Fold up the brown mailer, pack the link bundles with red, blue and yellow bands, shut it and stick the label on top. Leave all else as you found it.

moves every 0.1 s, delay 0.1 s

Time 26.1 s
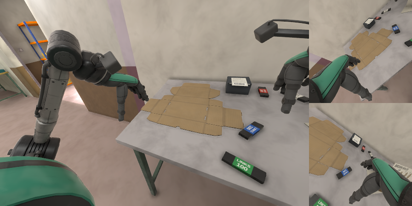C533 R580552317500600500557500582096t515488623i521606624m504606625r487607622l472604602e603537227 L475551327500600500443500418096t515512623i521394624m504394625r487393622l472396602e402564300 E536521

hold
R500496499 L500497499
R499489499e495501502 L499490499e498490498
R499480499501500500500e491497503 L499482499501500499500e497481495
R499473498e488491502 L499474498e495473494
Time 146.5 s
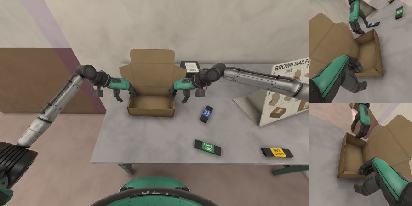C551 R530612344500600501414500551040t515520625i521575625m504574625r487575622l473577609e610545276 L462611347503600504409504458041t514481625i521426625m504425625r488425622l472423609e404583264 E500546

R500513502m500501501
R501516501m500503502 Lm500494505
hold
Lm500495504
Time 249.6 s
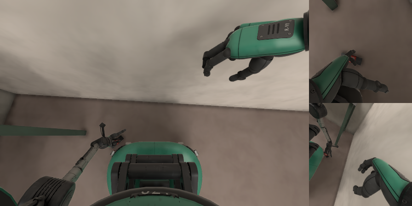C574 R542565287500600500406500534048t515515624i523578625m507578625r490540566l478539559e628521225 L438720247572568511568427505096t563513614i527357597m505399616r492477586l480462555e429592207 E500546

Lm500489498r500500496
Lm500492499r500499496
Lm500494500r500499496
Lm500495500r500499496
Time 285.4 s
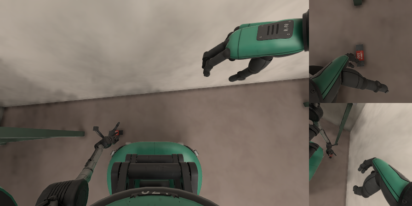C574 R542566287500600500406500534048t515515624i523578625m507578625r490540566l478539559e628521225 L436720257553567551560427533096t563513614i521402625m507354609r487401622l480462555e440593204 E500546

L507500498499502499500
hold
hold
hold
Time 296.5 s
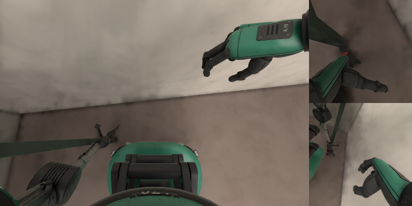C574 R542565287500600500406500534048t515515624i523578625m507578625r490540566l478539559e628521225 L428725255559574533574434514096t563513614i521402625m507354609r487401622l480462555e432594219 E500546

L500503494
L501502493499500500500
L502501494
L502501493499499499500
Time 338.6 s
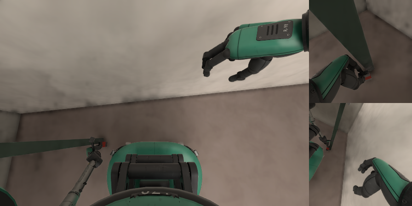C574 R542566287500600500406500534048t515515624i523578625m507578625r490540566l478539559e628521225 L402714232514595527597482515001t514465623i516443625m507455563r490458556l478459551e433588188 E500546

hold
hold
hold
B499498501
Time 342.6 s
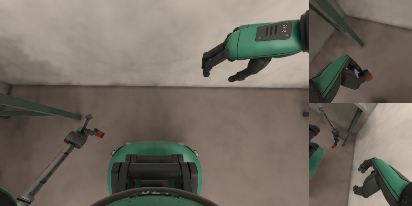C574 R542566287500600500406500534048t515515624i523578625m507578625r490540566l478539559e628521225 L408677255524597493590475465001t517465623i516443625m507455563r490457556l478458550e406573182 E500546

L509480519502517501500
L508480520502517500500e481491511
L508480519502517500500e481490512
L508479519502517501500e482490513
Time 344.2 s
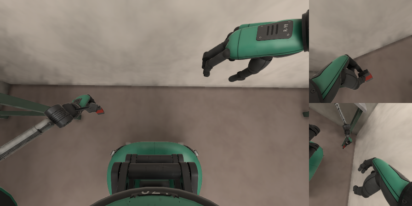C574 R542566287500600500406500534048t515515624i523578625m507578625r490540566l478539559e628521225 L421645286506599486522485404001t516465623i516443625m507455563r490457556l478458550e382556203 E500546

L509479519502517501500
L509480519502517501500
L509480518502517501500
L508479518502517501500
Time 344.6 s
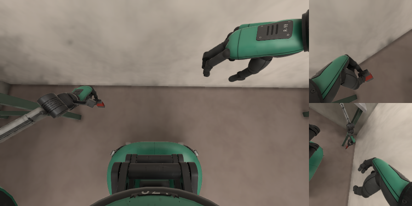C574 R542566287500600500406500534048t515515624i523578625m507578625r490540566l478539559e628521225 L425638293501599488499488401001t516465623i516443625m507455563r490457556l478458550e378552211 E500546

L508479519502518500500
L508481518501516500500
L506487512501510500500
hold
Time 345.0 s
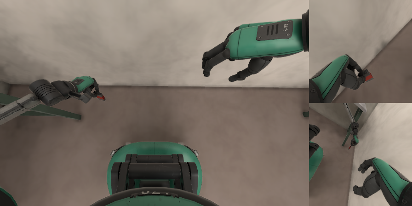C574 R542566287500600500406500534048t515515624i523578625m507578625r490540566l478539559e628521225 L428630300498599490476489404001t516465623i516443625m507455563r490457556l478458550e377548217 E500546

L500498499500501500500
hold
hold
hold
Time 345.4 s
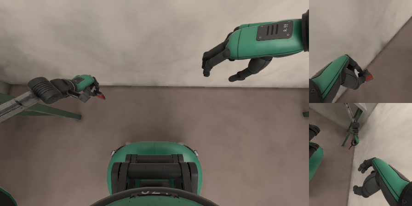C574 R542566287500600500406500534048t515515624i523578625m507578625r490540566l478539559e628521225 L428630301497599490474489404001t516465623i516443625m507455563r490457556l478458550e376548218 E500546

R500496499 L500495501
R500491499e500493499 L500490501501500500500e502495498
R500485499501500500500e499487498 L500483502e504491495
R500479499e499482497 L500478501e506488493
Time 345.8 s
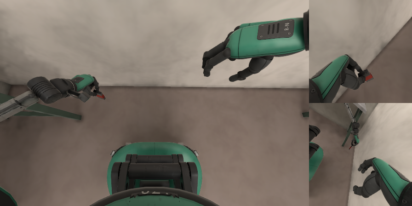C574 R542565287500600500406500534048t515515624i523578625m507578625r490540566l478539559e628523225 L428630302497600490474490404001t516465623i516443625m507455563r490457556l478458550e376549219 E500546

R500477498e499482498 L500476499e506486492
R500473500501500500500e498481498 L501472500501500500500e505482492
R501472500e498481498 L501471500e505480493
R500473499e498481498 L500472500e505480494
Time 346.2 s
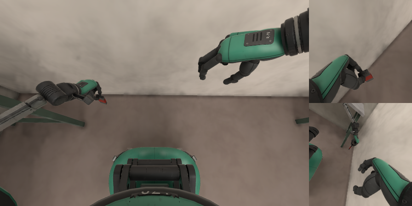C569 R542569294500600502406499534048t515515624i523578625m507578625r490540566l478539559e628529231 L428633309498600492474491404001t516465623i516443625m507455563r490457556l478458550e379557222 E500546

R500476499e497482498 L500475500e506482495
R500478500e497482498 L500477499e506483495
R500478500e497482498 L500477500e506482495
R500477500e497482498 L500476499e506481496
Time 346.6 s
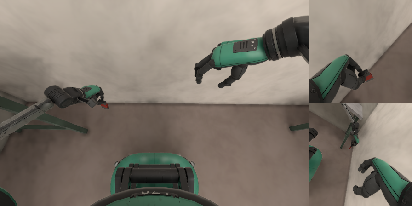C565 R542573300500600502406499534048t515515624i523578625m507578625r490540566l478539559e627535236 L428637315498600492474491404001t516465623i516443625m507455563r490457556l478458550e381563226 E500546

R500478499e497482497 L501477500e506481496
R500478499e497482497 L500477499e506481496
R500479500e497481497 L501478500e506481497
R500478500e497481497 L500477500500500501500e505480497
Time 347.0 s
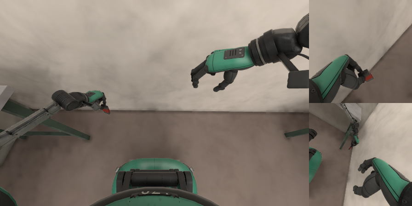C562 R542576306500600502406499534048t515515624i523578625m507578625r490540566l478539559e625541242 L428641321498600492474491404001t516465623i516443625m507455563r490457556l478458550e383569230 E500546

R500479500e497482497 L500478500e506481497
R500478500e496482497 L500477499e505480497
R501478500e496482497 L500477499e505480497
R500478499e496482497 L501476500e505480497
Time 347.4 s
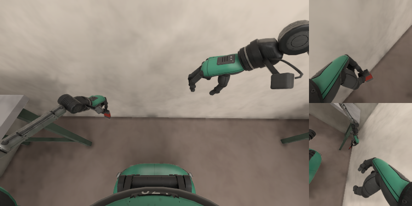C558 R542580311500600502406499534048t515515624i523578625m507578625r490540566l478539559e624545246 L428644326497600491474491404001t516465623i516443625m507455563r490457556l478458550e385573234 E500546

R500478499e496482498 L500477500e505480497
R500479500e496482498 L500478499e505480498
R500479500499500500500e496482498 L500479499e505480498
R500479500e496482498 L501478499e505480498
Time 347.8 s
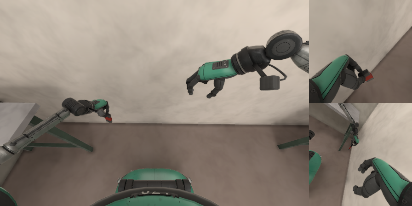C555 R542583317500600501406499534048t515515624i523578625m507578625r490540566l478539559e622549251 L428648332497600491474491404001t516465623i516443625m507455563r490457556l478458550e388576238 E500546

R500479500e496482498 L500478500499500500500e505480498
R501479500e496483497 L500478499e505481498
R500480499e496484497 L500479500e505481498
R500482500e496484497 L501481499e506482498
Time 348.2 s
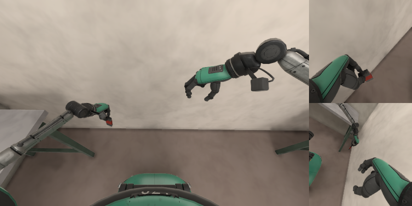C553 R542586321500600501406500534048t515515624i523578625m507578625r490540566l478539559e620553254 L428650336497600490474490404001t516465623i516443625m507455563r490457556l478458550e390579242 E500546

R500487500e496486497 L500486499t501471487i506532483e506484498
R500492500e497493498 L500491499e505490498
R500498500499500500500
hold
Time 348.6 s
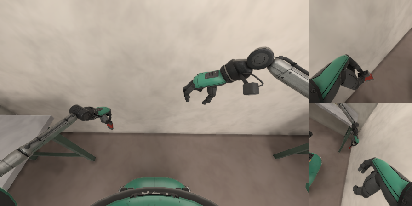C551 R542589324500600500406500534048t515515624i523578625m507578625r490540566l478539559e619557256 L428654338497599490474490404000t512464623i517443625m507455563r490457556l478458550e392581244 E500546

Lt507472487i506532482
hold
hold
L507480495501506500500t509473488i506529484
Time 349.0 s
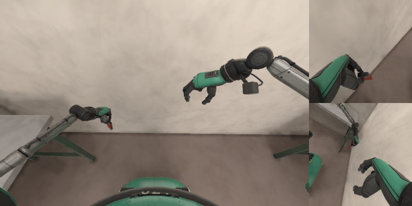C551 R542589324500600500406500534048t515515624i523578625m507578625r490540566l478539559e619557256 L428653338497599490474490404000t511464623i516443625m507455563r490457556l478458550e392581244 E500546

L514463491501513499500t509476491i505526487
L518453489502517498500t508479492i504524489
L518453488502517498500t507480493i505522490
L519453488502516498500t505481493i504521491
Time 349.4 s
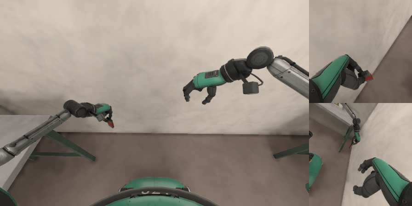C551 R542589324500600500406500534048t515515624i523578625m507578625r490540566l478539559e619556256 L434640335497600493458493410002t515465624i516443625m507455563r490457556l478458550e387576243 E500546

L518453489501516499500t503482493i504520491
L518453489501517499500t502482494i504519492
L518453489502517498500t501483494
L519454488502517498500
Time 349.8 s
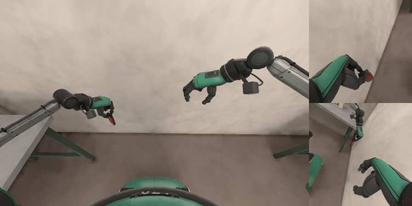C551 R542589324500600500406500534048t515515624i523578625m507578625r490540566l478539559e619556256 L442620330498600497436496423001t515465624i521443626m507455563r490457556l478458550e381566243 E500546

L518454489502516498500
L518454489501516498500t505484495i497519491
L517457490501515498500t506485495
L511471493501510499500t507484495
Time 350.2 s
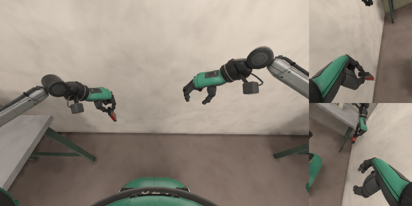C551 R542589324500600500406500534048t515515624i523578625m507578625r490540566l478539559e619556256 L449602325499600499420499439002t514466624i518443625m507455563r490457556l478458550e380562245 E500546

Li501518492
hold
hold
B500501502
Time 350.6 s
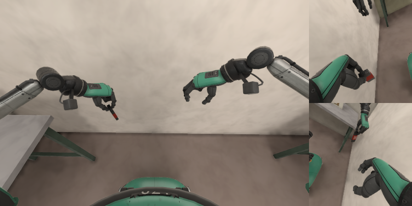C551 R542589324500600500406500534048t515515624i523578625m507578625r490540566l478539559e619556256 L450600324500600500418500442002t518466624i518443625m507455563r490457556l478458550e380561246 E500546

L501498500 B500503506
R500499499 B499507513
B499511521
B498514529
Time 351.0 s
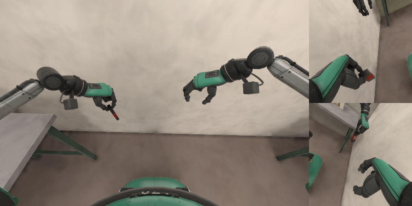C551 R542589324500600500406500534048t515515624i523578625m507578625r490540566l478539559e618556256 L450600324499600500418499442002t518466624i518443625m507455563r490457556l478458550e379561246 E500546

L498499499500501499500t501483494i502517493 B498517536
B497521542
L500498499500500500500 B497524548
B496527555
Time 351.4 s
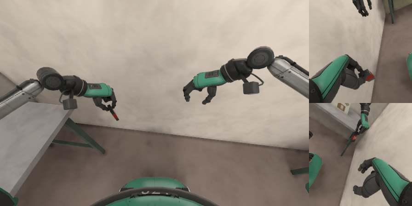C551 R542589324500600500406500534048t515515624i523578625m507578625r490540566l478539559e620556254 L450600324500600500418500443002t517466624i519443626m507455563r490457556l478458550e381561248 E500546

B495530561
B495533567
L499498499 B494535571
B494537576
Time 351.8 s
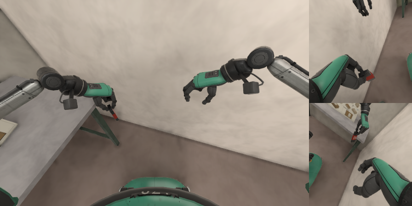C551 R542589324500600500406500534048t515515624i523578625m507578625r490540566l478539559e619556256 L451600324500600500418500443002t517466624i519443626m507455563r490457556l478458550e380561246 E500546

B493539579
B493540583
B492542585
B492543588
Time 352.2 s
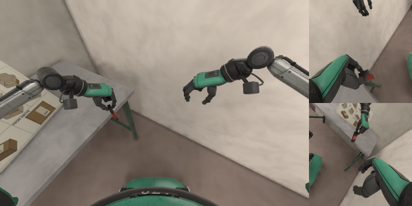C551 R542589324500600500406500534048t515515624i523578625m507578625r490540566l478539559e619556256 L451600324500600500418500443002t517466624i519443626m507455563r490457556l478458550e380561246 E500546

B492544589
B492543590
L500498499 B492544590
B492544590
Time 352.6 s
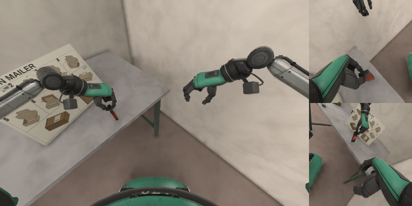C551 R542589324500600500406500534048t515515624i523578625m507578625r490540566l478539559e619556256 L451600324500600500418500443002t517466624i519443626m507455563r490457556l478458550e380561246 E500546

B492543589
B493542587
Lt503483494i500518492 B493541585
B493540582
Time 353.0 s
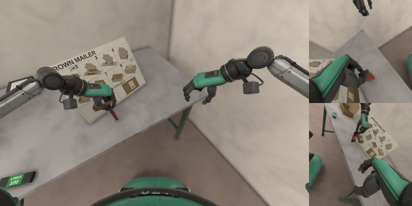C551 R542589324500600500406500534048t515515624i523578625m507578625r490540566l478539559e622556252 L451600324500600500418500443002t517466624i519443626m507455563r490457556l478458550e383561250 E500546

B493539579
Li503516493 B494537574
B495534570
B495531565
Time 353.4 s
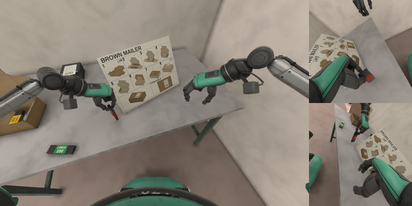C551 R542589324500600500406500534048t515515624i523578625m507578625r490540566l478539559e622556253 L451600324500600500418500443002t519466624i516443625m507455563r490457556l478458550e383561249 E500546

B495529560
B496527554
Lt500483494i503517493 B497524547
B498520541
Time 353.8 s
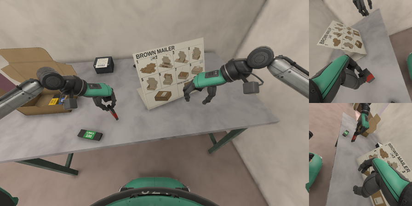C551 R542589324500600500406500534048t515515624i523578625m507578625r490540566l478539559e619556256 L451600324500600500418500443002t518466624i516443625m507455563r490457556l478458550e380561246 E500546

B498516534
B498513527
B499510519
B499506512
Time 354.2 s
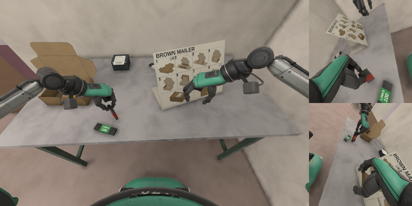C551 R542589324500600500406500534048t515515624i523578625m507578625r490540566l478539559e620556255 L451600324500600500418500443002t518466624i516443625m507455563r490457556l478458550e381561247 E500546

B500503505
Lt499483494 B501508501
B502518499
B503532499
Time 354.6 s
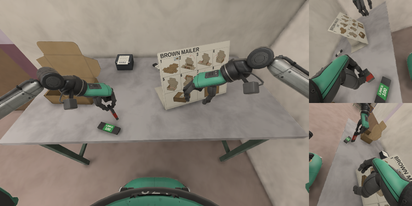C551 R542589324499600500406499534048t515515624i523578625m507578625r490540566l478539559e617556256 L450599324499600500418499443002t517466624i516443625m507455563r490457556l478458550e378561246 E500546

B505543499
B506553500
B506558500
B507561500
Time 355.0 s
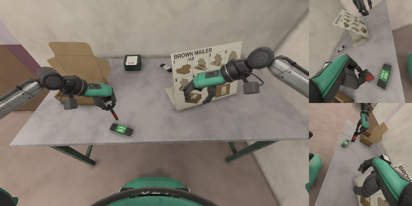C551 R542589324500600500406500534048t515515624i523578625m507578625r490540566l478539559e622556256 L451600324500600500418500443002t516466624i516443625m507455563r490457556l478458550e383561246 E500546

B507560499
B506557499
B505551499
B505542500
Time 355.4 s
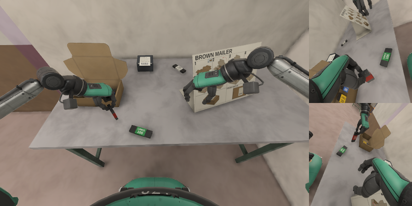C551 R542589324500600500406500534048t515515624i523578625m507578625r490540566l478539559e620556256 L451600324500600500418500443002t516466624i516443625m507455563r490457556l478458550e381561246 E500546

B504531500
B502519500
hold
hold
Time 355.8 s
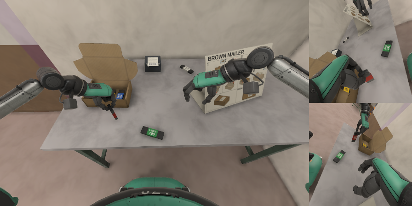C551 R543589324500600500406500534048t515515624i523578625m507578625r490540566l478539559e620556256 L451600324500600500418500443002t516466624i516443625m507455563r490457556l478458550e381561246 E500546

hold
hold
hold
hold
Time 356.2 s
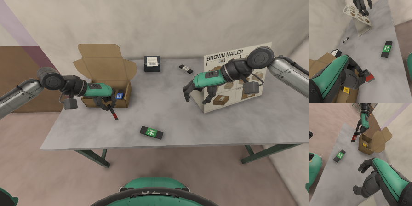C551 R542589324500600500406500534048t515515624i523578625m507578625r490540566l478539559e619556256 L450600324500600500418500443002t516466624i516443625m507455563r490457556l478458550e380561246 E500546

hold
hold
R493503504495505505500t500498500i500502500m500502500 L507498502501502498500
R484506510490510511500t500493500i500508500m500508500 L513499506502504495500
